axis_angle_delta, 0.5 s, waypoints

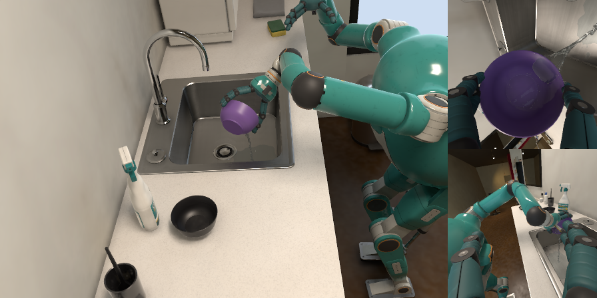R 344 -194 285, 17 97 -15, 98 -18 -11, 126, tips 0 -75 146, 12 74 147, -12 74 147. L 585 45 107, 72 41 -56, -65 13 -75, 121, tips 0 73 146, 12 -67 146, -12 -65 147. Camera 461 1173 1008, 12 -73 -67, -99 -6 -12

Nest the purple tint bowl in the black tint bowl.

right position: 0.0 0.0 0.0
left position: -0.9 -2.1 0.2; rotation: 0.89 -0.45 -0.12 19.6; gripper: 10.6; thumb: 0.0 -1.8 0.5; index: 0.0 1.7 0.3; middle: 0.0 1.2 0.2
